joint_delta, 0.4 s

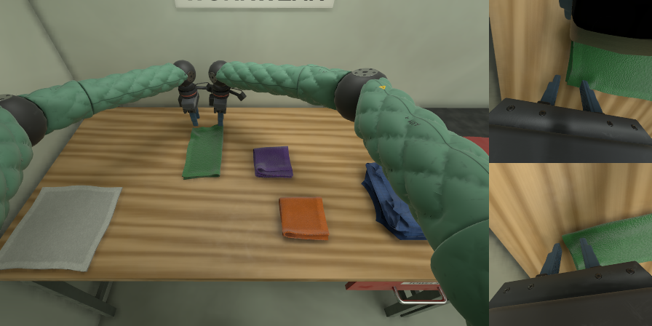R joints 81 6 -100 56 91 -73 -40, 952 100 857, 0 7 -100, -100 1 1, 36. L joints 76 32 -90 70 84 -76 -52, 952 204 858, 0 -7 -100, -100 0 0, 38. Torso joints 741. Base. Head 0 48. Camera 147 3 1498, 66 0 -75, 0 -100 0

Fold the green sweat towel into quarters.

R471448520379542445419506 L483469505429542451453504 B500500500
